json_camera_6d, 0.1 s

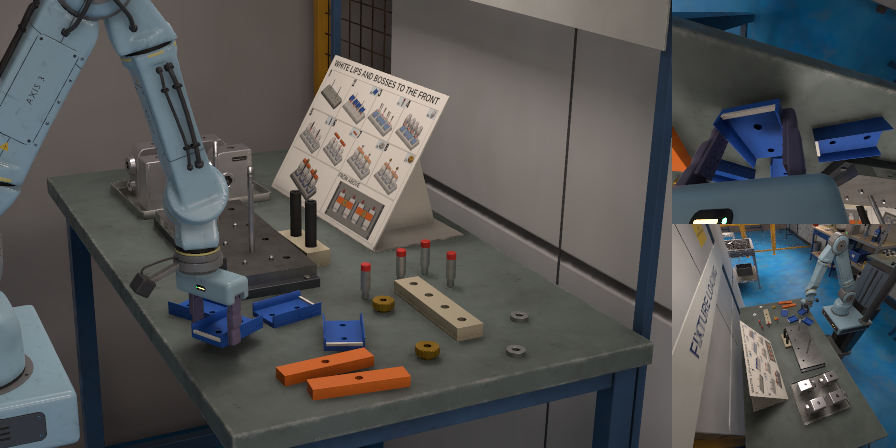R -194 144 1608, 0 94 33, -79 -20 58, 58. Base. Camera 707, 0 -94 -33
{"arm": {"position": [-0.194, 0.144, 1.608], "rotation": [-0.612, 0.263, -0.746, -0.791, -0.200, 0.578], "gripper": 0.058}, "base": [0.000, 0.000, 0.000]}

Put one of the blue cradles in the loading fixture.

{"arm": {"position": [-0.204, 0.109, 1.632], "rotation": [-0.632, 0.258, -0.731, -0.775, -0.207, 0.598], "gripper": 0.049}, "base": [0.000, 0.000, 0.000]}
